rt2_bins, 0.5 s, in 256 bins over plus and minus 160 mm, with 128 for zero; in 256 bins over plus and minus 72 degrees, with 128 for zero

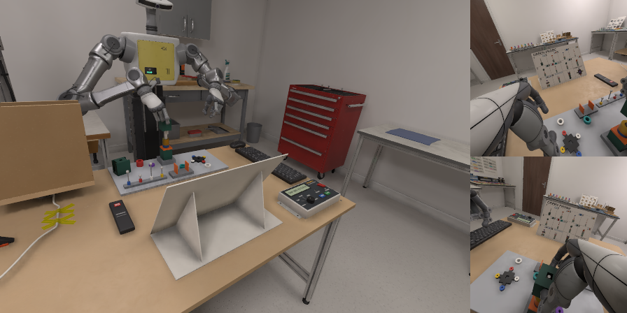R 563 -131 220, 0 36 -93, 100 -2 -1, 26, tips 15 21 122, 17 76 123, 7 49 68, -11 47 60. L 597 80 244, 0 -40 -91, -100 0 0, 23, tips 15 -23 122, 17 -78 124, 7 -47 80, -11 -43 71. Base. Camera 1585 -525 557, -70 58 -42, 60 80 10

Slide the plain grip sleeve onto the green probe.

0 128 128 107 128 128 128 229 128 128 128 128 128 128 128 128 128 128 128 128 128 128 128 128 128 128 198 128 128 128 128 128 128 128 128 128 128 128 128 128 128 128
